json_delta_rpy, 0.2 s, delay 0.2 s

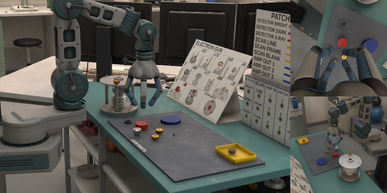R 472 124 124, 0 1 -100, 99 -15 0, 37, tips 0 -28 158, 28 0 157, 0 28 157, -28 0 157. Base. Camera 217 -1446 625, 16 94 -29, 99 -16 2

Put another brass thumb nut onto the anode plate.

{"arm": {"position": {"x": 10.5, "y": -28.9, "z": -15.1}, "rotation": {"roll": 0.2, "pitch": -0.3, "yaw": 13.3}}}
